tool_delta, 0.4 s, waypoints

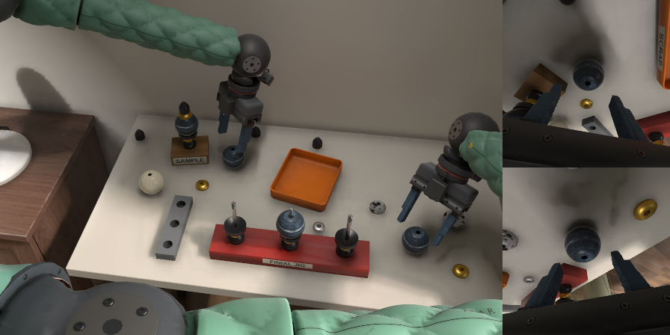R 316 847 655, -37 87 -34, 67 0 -74, 70. L -63 827 907, -22 97 -15, 57 0 -82, 70. Base. Camera 913, -2 71 70, 100 2 0

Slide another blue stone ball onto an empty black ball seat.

R520500535500500500500 L500500500 B500500500
